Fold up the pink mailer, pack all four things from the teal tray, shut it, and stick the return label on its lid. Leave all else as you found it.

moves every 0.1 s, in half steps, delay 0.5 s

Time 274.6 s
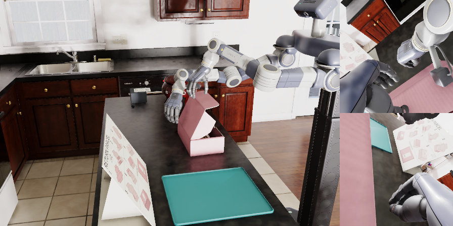C522 R507658621497599490467490406000t515543624i522553626m504551625r487551622l473553609e587617679 L535620616517599503597483519050t515486625i521421625m504420626r488420622l472419609e599585558

L533522507497500513500
L535522505497500513500
R504500501 L532524506497500513500t499500500
R508514499500498500500 L529528506497500513500
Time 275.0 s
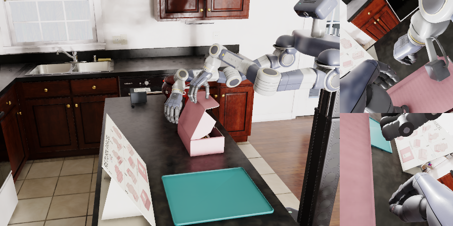C522 R507658621497599490467490406000t515543624i522553626m504551625r487551622l473553609e586617679 L538627616515599503596484521050t515486625i521421625m504420626r488420622l472419609e599589556

R511528499 L527528505497500513500
R514534499500498500500 L526528506497500513500
R516532500499496502500 L526528506497500513500
R514528502 L520528504498500512500m499501500
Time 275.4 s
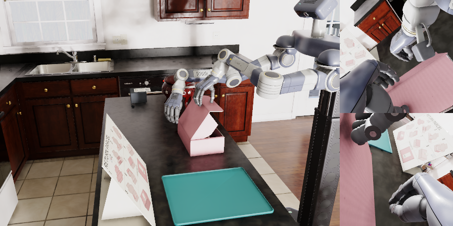C522 R507658621497599490467490406000t515543624i522553626m504551625r487551622l473553609e586617679 L544632617506600501598494521050t515486625i521421625m504420626r488420622l472419609e600591552

R512520502 L514530502497500510500
R507512501 L510528501496500515500e501508498
R504508501 L506528499495500519500
L500526497495500522500m500501499
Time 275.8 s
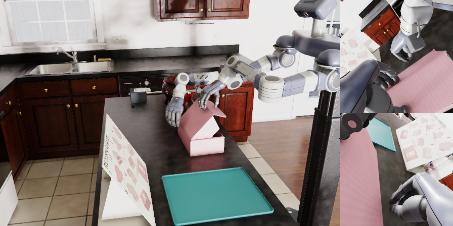C522 R510665621497599490469490405000t515543624i522553626m504551625r487551622l473553609e588622679 L549639619494600498597506521050t515486625i521420625m504420626r488420622l472419609e601596550

L496522499495500525500t501497499i500501500
L491520498496500523500t501495500r500506500l500505500
L490518497495500519500t501491499i500504500m501502500
L488516495496500515500
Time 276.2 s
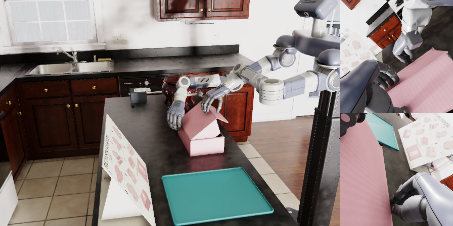C522 R511669621497599490470489405000t515543624i522553626m504551625r487551622l473553609e589624679 L551645619482598496596518521052t515488625i521420625m503420625r488420622l472419609e602598549

L488516495498500509500r500501500
L490518497r500501500
L493520496501498498500t501495500i500501500e500504503
L497522497501498493500t501497500i500499500m499500501
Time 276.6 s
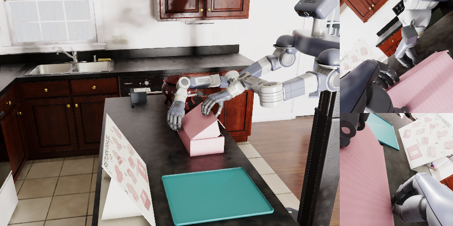C522 R511669621497599490470489405000t515543624i522553626m504551625r487551622l473553609e589624679 L549649619466594492592535519050t515487624i521421625m504421624r488424622l473422609e602601550

L503522500502498488500t501497500m499499501
L507522501503500487500t501497500r500499500
L510524501503500487500t500497500
Rt501503499 L514526502504500480500t500499500r500502500
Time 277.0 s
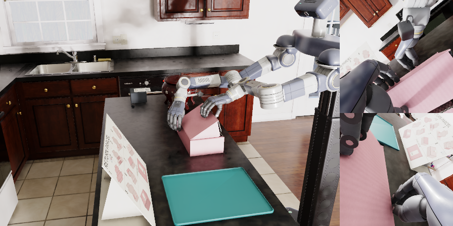C522 R511669621497599490470489405000t514544624i522553626m504551625r487551622l473553609e589623679 L548652618463593492591538519049t514487624i521423625m504422624r488425622l473423609e602602550

L519528503506500468500t500501500i500502500m500503500r500502500l500499500
L520532501509500461500t500503500i500502500m500503500r500502500l500497500e504504493
L520538501510500456500t500505500i500501500m500503500r500502500l500496500
L517546501510500454500l500496500
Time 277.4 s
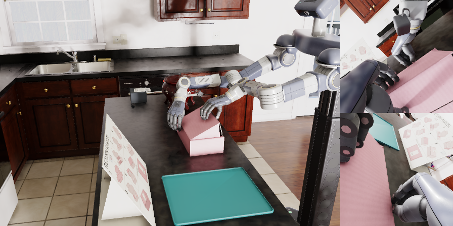C522 R511669621497599490470489405000t514544624i522553626m504551625r487551622l473553609e589623679 L549654619468594493592533520053t515488624i521420625m504419625r488423622l473423609e602603550

L517554501510500451500
L520566501511500452500i500507501m501509502r501507500
L522576502511500452500i500509501m501511502r501509500
L496502499500500500500t500502500i501506501m501509503r501502501l500495500
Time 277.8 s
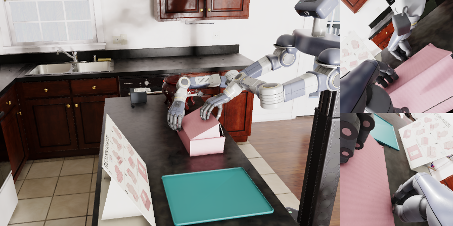C522 R511669621497599490470489405000t514544624i522553626m504551625r487551622l473553609e589623679 L551653619485599497597515521063t515490624i521413625m503410624r487416621l473421610e602602550

Li501507501m501509504r501500502
L497506500t500501500r500495501
Lt500498500i500498500r499496500l500498500
R507494501 Lt501496500i500496500m500499501l500498500
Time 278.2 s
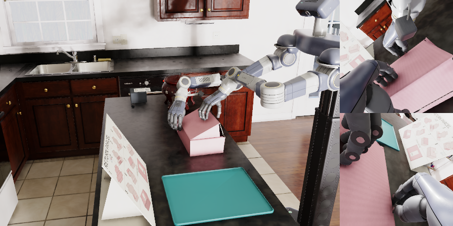C522 R511668621496599490470489405000t514544624i522553626m504551625r487551622l473553609e589623679 L551652619500600500598500521067t515492624i520411624m503409623r487415621l473418610e602601550

Lt501495500m500499500r500498499l500498500
hold
L501500498i500502500m500506499r500502500l500501500
R506498502 L506482502500500497500t500498500i500505500r500505500l500503500
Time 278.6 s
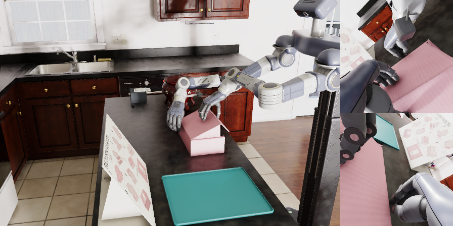C522 R510669621497599490470489405000t515543624i522553626m504551625r487551622l473553609e589624679 L550652619497600499598504521064t514496624i521417625m504417626r488414622l473413610e602602550

R509498505 L512458505502500494500l500502500
R512498507 L512444505502502494500i500505500r500505500e497474500
R513498506502502501500 L506444502t500489500m500503499l499501498e497470500
R512498507 L502454501t500490500r500506500l499505498e496472505
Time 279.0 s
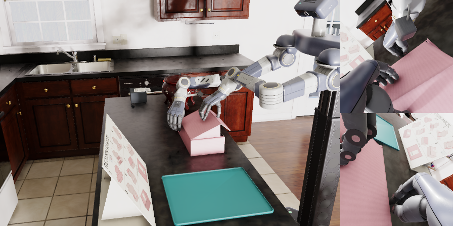C522 R511669621497599490470489405000t515543624i522553626m504551625r487551622l473553609e589623679 L550652619498600500598502521065t515495624i521414625m504415626r488413621l473412610e602602550

R512498507 L497466500501500498500t500490500i500503500r500501500l499501498
R509498505 L497480500t500501500i499500500m500499500
Lt500502500
Lt500503500i500499500
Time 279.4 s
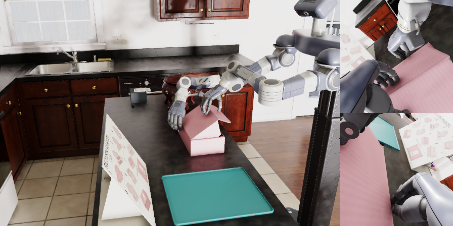C522 R512669622497599490470489405000t515543624i522553626m504551625r487551622l473553609e590625681 L552643620501600500598498520057t515493624i521420625m504420626r488419621l474417611e602598550

hold
hold
hold
hold
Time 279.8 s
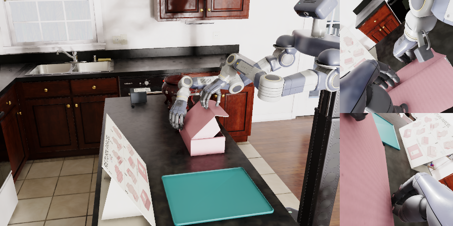C522 R513668623496599490469490406000t515544624i522553626m504551625r487551622l473553609e591628683 L551637620502600501598498520049t515485624i521421625m504421625r488421622l472418609e601594550

L500500503
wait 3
L511506499499502504500
L520512501498504509500
L522518502497502510500
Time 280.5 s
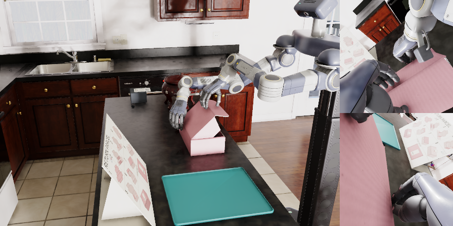C522 R513668623497599490469490406000t514544624i522553626m504551625r487551622l473553609e591628683 L551637620502600501598498520049t515486624i521421626m504421625r488421622l472418609e601594551

L516524503498500512500
L512526502497500513500m499500500
L510526501497500513500
L506526499497500516500
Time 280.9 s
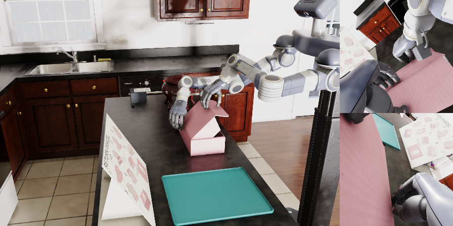C522 R513669623497599491469490405000t514544624i522553626m504551625r487551622l473553609e591628683 L552638620499600500598501519050t515486624i521421626m504420625r488421622l472418609e601595550

L500522500496500517500
L496518499497500519500e500504503
L493516499496500520500
L490514497496500520500t500497501
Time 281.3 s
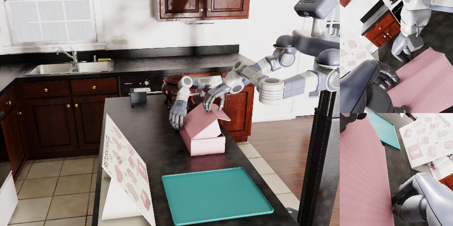C522 R513669623497599490469490406000t514544624i522553626m504551625r487551622l473553609e591628683 L554644621489599498598511518051t515486624i521421626m504420625r488421622l472418609e602598549

R503500500 L487514497497500519500t500496500
L485514496498500514500
L487512497498500512500t501495500
L491508498
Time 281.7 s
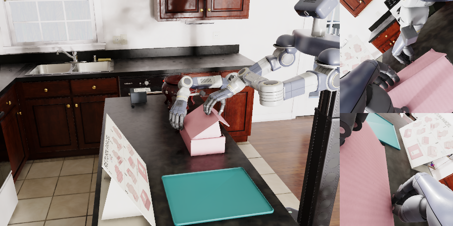C522 R513668623496599491469490405000t514544624i522553626m504551625r487551622l473553609e591627683 L553648620475597495595526518053t515488624i521421626m504420625r488421622l472418609e602599550

Lt501495500
hold
hold
L498502499t501495500
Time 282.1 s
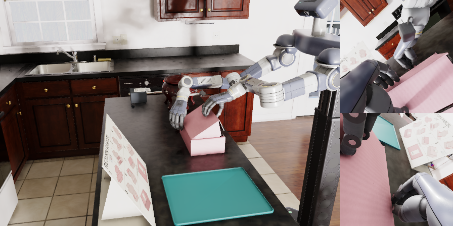C522 R513669623496599490469490406000t514544624i522553626m504551625r487551622l473553609e591627683 L550650620465594494592535517052t514487624i521421626m504420625r488421622l472418609e602601550

L497504497
L494508498t502495500
L490510497
L493512496498498499500
L497516497500498497500t502495500
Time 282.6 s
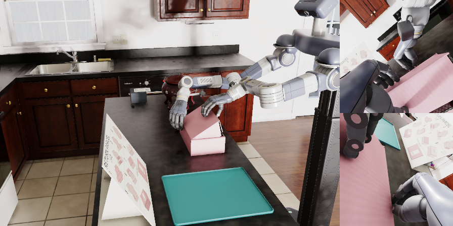C522 R513669623496599490469490405000t514544624i522553626m504551625r487551622l473553609e591627683 L550651620464593494591537517051t514487624i521421626m504420625r488421622l472418609e602602550

L501516498501500496500
L503514500501500496500e500502500
L503514500502500494500m501501500e499500504
L503512500501500493500
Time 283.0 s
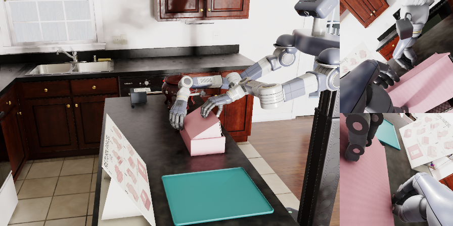C522 R513669623496599490469490405000t514544624i522553626m504551625r487551622l473553609e591627683 L549652620464593494591537517050t515486624i521421626m504420625r488421622l472418609e602603550

L503510500t501492499
hold
Lt501491499m500504501
Lt501490499
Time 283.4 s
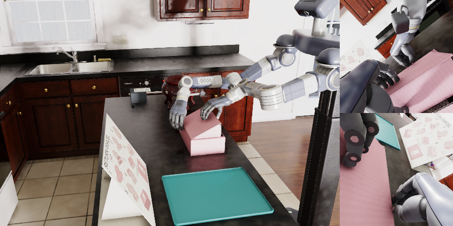C522 R513669623496599490469490405000t514544624i522553626m504551625r487551622l473553609e591627683 L549655620467594494593534517053t515488625i521420625m503419625r488421622l472418609e602603550

L500504500501500496500
L500506500502500491500t500489499i500502500m501505500
L503506500503498490500
L504506501503498490500m501506500
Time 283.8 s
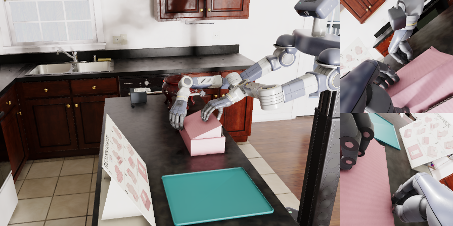C522 R513668623496599490469490405000t514544624i522553626m504551625r487551622l473553609e591627683 L550656620468595494593532517054t516488625i521420625m504418625r488421622l472418609e602604550

L507508501503500487500t500494500i499496500m500501500r500495500l500495500
L516508503504502480500t500495500
Rt501504499i499497499 L520510504505500473500t500497499i499495499m500501499
L519510503506500468500t500500499i500498500
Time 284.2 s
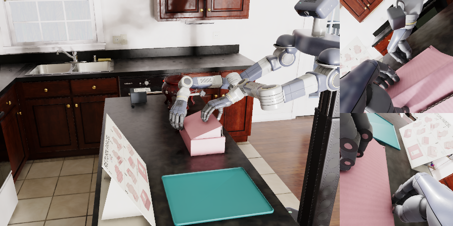C522 R513668623496599490469490405000t514544624i522553626m504551625r487551622l473553609e591627683 L550657620471596495594530517053t516488624i521420626m504418626r488421622l472418609e602604550

L512506502506500468500t499502499r500499500e499496502
Rt501503499i500497499 L509506502507500470500t499503500m500504499e499496502
L506510502507500470500t499504501
L504514501506500471500t500505501
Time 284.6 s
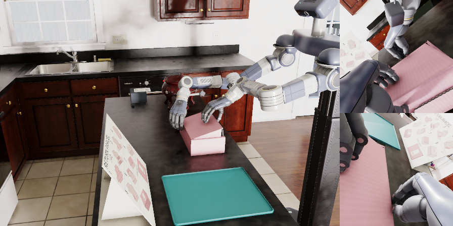C522 R513669623497599491469490405000t515544624i521553626m504551625r487551622l473553609e591628683 L553658620484599497597516518053t516484624i520416625m504415626r488416622l472413609e603604550

L504514501505500475500i500502500m500500501
L504512501503500484500i501503500m500498501
L503508500
L506508499t500501500i501503500m500498500
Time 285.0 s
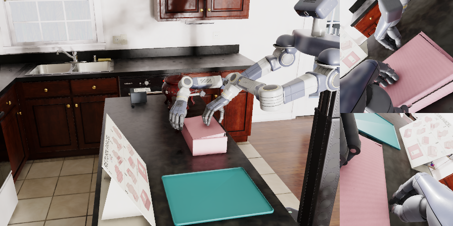C522 R513669623496599490469490406000t515544624i521553626m504551625r487551622l473553609e591628683 L555660621507600502598493519056t515487624i521414625m504418625r488415621l472413609e602604550

hold
hold
Li500504500
hold
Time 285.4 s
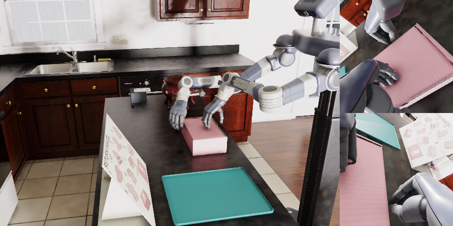C522 R513669623496599490469490406000t515544624i521553626m504551625r487551622l473553609e591628683 L556662621518598504597481518059t515490625i521414625m504417625r488415621l472413609e602605550

hold
R499466502500502500500 L507476501i500504501
R499434504500504500500t500502499i500498499m500500499r500501500l499501500 L508444496t500497500i500507501m500504500r500504500l500506500e498472493
R514420514500510500500t500489503i500510503m500513503r499513503l497511502 L507424480499502502500t500489500i500512500m500512500r500512500l500513500e501458483
R535422529501520498500t500463503i502532503m499535504r499536504l494532501 L512424458499502504500t500489500i500512500m500512500r500512500l500513500e512460463
R551434548503532497500t501449499i499543500m500546501r499548500l500546493 L517434436501502506500t500489500i500506500m500512500r500512500l500507500
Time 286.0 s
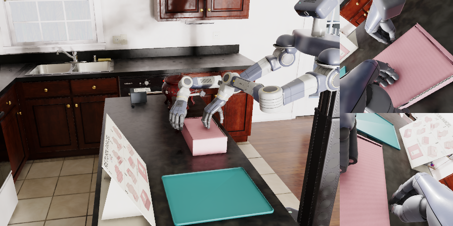C522 R513669623496599490469490406000t515544624i521553626m504551625r487551622l473553609e591628683 L556662621518598504597482519060t515491625i521415625m504416625r488415621l472413609e602605550

R559446560503542497500t501457496i499539495m500540497r501537498 L519444417499502507500t500491500i500505500m500505500r500505500l500505500
R564450564503548497500m501523496r502519497l503519493 L521450406498502509500t500497500m500504500r500504500e552482421
R566452568502550494500r501509497l502506497 L521452400498502509500i500501500m500501500l500503500e563482418
R566452571502550494500 L522454399498504509500t500496499i500504500m500503500e570488425
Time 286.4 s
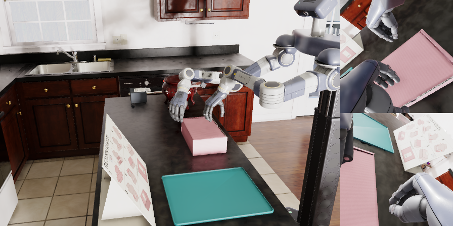C522 R516653627496600491461490409021t515531627i522567629m504566629r486566625l469567612e592628689 L557648616517598503597483518041t515482625i521427626m504426625r488425622l473425609e604598546

R565452569505552494500r500503499l501502499 L522454401498504509500t500498500i500501500m500501500e576490431
R565450569505552494500l500501500 L523456407498502509500e577492439
R565454572504550495500l500501500 L521462416498502509500e572500451
R562454570504548495500 L514470436e554500467
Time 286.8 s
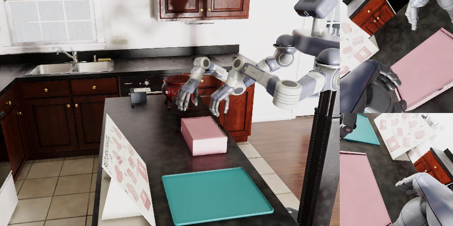C522 R529642641496600494431493428096t516489623i521602625m504606626r488604623l471603603e600638700 L561636596511599502598489516029t515476625i521432626m504432625r488432622l473429609e615594528

R556456565502544494500 L509480461500502503500
R541466550502534494500e492476522 L505490481
R530478533504522495500e494472529
R517490517503512497500e496480520
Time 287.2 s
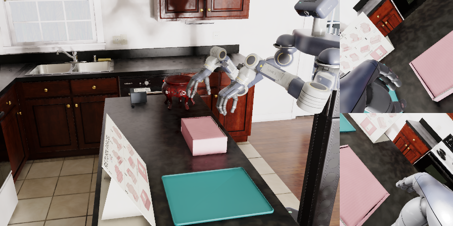C522 R543631657497600498408496460096t515488623i521603625m504606625r487607622l472604602e604640706 L565627575504600501599496514026t515474625i521433626m504433625r488432622l473430609e633593514

R506496505
hold
hold
hold
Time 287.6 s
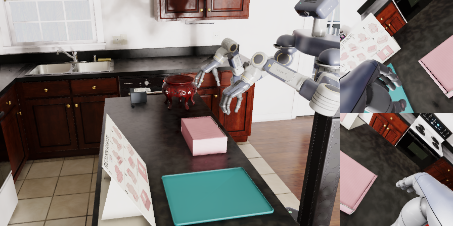C522 R553624668499600500401499486096t515488623i521603625m504606625r487607622l472603603e603635711 L566624569502600501599498513026t515474625i521433626m504433625r488432622l473430609e638593511

R502498501 L502498501
R500498503
hold
R500500503
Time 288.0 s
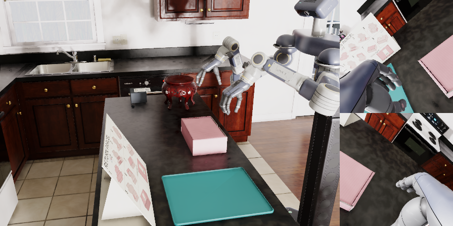C522 R554624668500600500401500488096t515488623i521603625m504606625r487607622l472603603e603635712 L566624570502600501599498513026t515474625i521433626m504433625r488432622l473430609e638593511

hold
hold
hold
Ri499503499m500495500r500499500
Ri498503499m500471496r500482501l500495502
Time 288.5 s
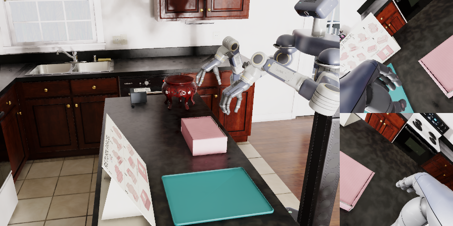C522 R553624669500600500401500487096t515488623i521603625m504606625r487607622l472603603e602634712 L566624570502600501599497513026t515474625i521433626m504433625r488432622l473430609e638592511

Ri496502499m501446476r501452490l502470505
Ri495501499m502449458r502438461l506442488
Rm501470456r502457449l506444459
Rm501490474l503472454
Rr501498481l501495472
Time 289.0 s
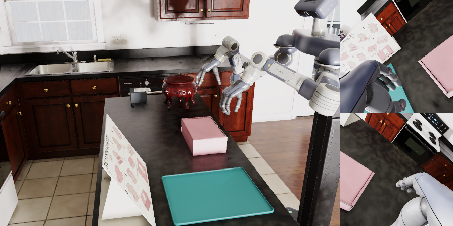C522 R553624669500600500401500487096t515488623i521604625m504602625r488605622l473603603e603634712 L566624570502600501599498513026t515474625i521433626m504433625r488432622l473430609e638592511

Rm500499497l500501492
Rm500500498r500500496l501500498
Rl501500498 B501496500
B503490498
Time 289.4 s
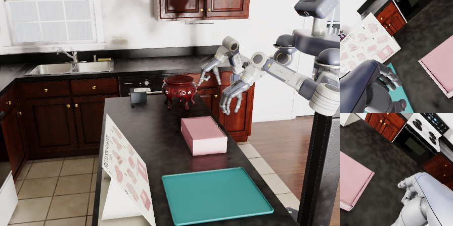C522 R553624669500600500401500487071t515488623i515603624m506544578r490540574l479537571e603634712 L566624570502600501599497513026t515474625i521433626m504433625r488432622l473430609e638592511

Rl500500498 B506482497
L499498510497500500500 B508474496
B510466495
L501498508 B511459494
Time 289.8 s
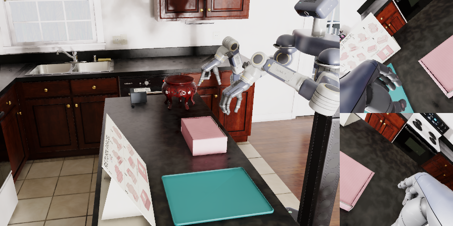C522 R553624669500600500401500487071t516488623i515603625m506543574r490540567l479539562e602634712 L566624570502600501599498513026t515474625i521433626m504433625r488432622l473430609e638592512

B513453493
B515448492
B516444491
B517440491
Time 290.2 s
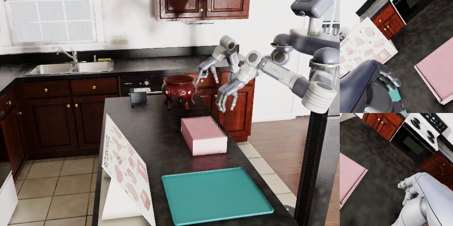C522 R550624678500600501401500488071t516488623i515603625m506543574r490540566l479539560e600634720 L562624579502600501599498512026t515474625i521433626m504433625r488432622l473430609e633592519

B517437491
B518435490
B518433490
B519433490
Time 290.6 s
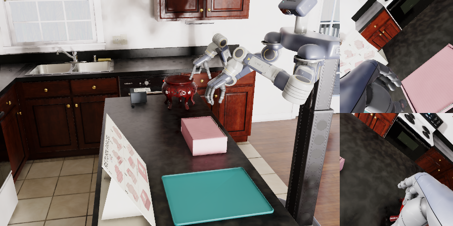C522 R542624702500600500400500491071t516488623i515603625m506543574r490540566l479539560e594634741 L552624603502600500600498510026t515474625i521433626m504433625r488432622l473430609e623592540

B518435490
B518437490
B517439491
B516443491
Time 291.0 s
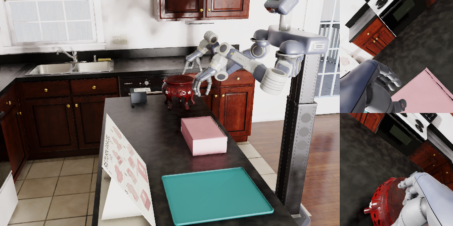C522 R532624738500600500400500494071t516488623i515603625m506543574r490540566l479539560e584634778 L538624638502600500600498506026t515474625i521433626m504433625r488432622l473430609e606592576

B515448492
B513453493
B511459494
B510466495
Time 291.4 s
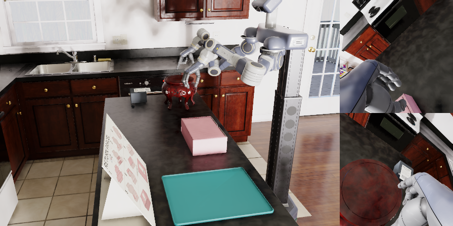C522 R523624771500600500400500497071t516488623i515603625m506543574r490540566l479539560e577634808 L527624671502600500600498503026t515474625i521433626m504433625r488432622l473430609e592592606

B508473496
B506481497
B503488498
hold
